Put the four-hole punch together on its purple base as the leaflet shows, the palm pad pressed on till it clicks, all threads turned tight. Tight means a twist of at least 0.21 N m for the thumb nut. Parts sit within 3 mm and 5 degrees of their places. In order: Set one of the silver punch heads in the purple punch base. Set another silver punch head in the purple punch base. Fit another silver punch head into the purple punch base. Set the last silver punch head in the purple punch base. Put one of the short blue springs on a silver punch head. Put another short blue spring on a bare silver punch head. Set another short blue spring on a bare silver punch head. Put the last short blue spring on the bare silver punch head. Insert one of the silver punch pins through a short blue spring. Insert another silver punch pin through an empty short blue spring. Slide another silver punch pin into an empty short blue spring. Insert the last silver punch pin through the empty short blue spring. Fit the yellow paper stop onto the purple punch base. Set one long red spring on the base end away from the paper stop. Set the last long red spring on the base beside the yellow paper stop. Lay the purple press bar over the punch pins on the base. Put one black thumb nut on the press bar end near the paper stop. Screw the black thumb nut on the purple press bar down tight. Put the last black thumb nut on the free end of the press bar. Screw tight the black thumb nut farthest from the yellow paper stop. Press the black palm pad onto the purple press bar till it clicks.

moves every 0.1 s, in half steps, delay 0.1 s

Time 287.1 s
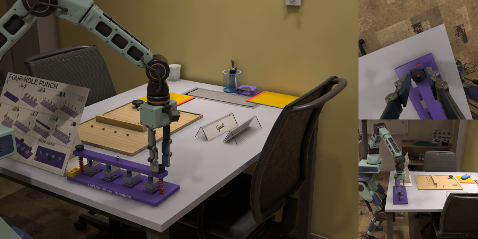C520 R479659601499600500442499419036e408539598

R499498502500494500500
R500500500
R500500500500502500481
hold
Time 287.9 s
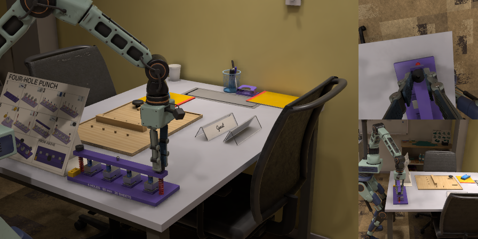C520 R479659600499600500453499412025e407539596

R500502500500572500500
R500502500500596500500
R500502500500604500500
R500502500499604502500
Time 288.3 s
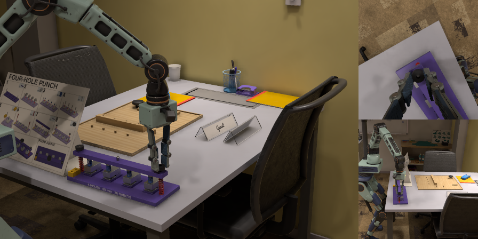C520 R479659600499600500419499441025e408538600

R500502500499604502500
R500502500500604500500
R500502500500602500500
R500502500499604502500
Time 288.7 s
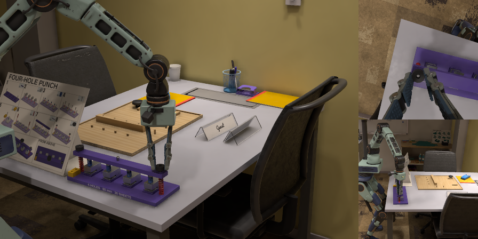C520 R479659600499600500401499516025e408538607

R500502500497604501500
R500502500497604501500
R500502500500604500500
R498502499500604500500
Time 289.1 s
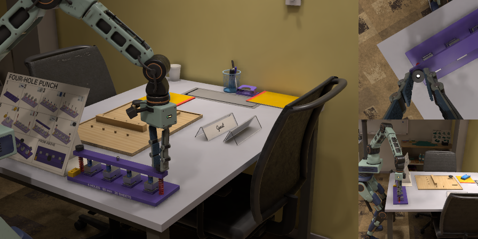C520 R479659601499600500441500581025e409538615

R498502499499602502500e505510539
R498502499499604502500
R498502499497604501500
R498502499497604501500
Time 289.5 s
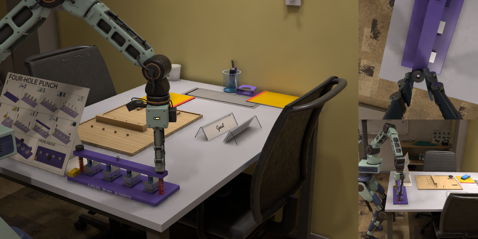C520 R479659601499600500516500599025e410540622

R498502499499604502500
R498502499499604502500
R498502499497604501500
R498502499497602501500
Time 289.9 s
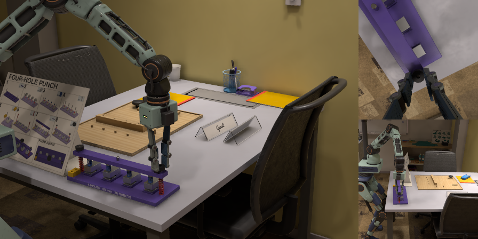C520 R479659601499600501581500558025e411542629

R498504499497604501500
R498504499497604501500
R498504499497604501500
R498504499499602502500
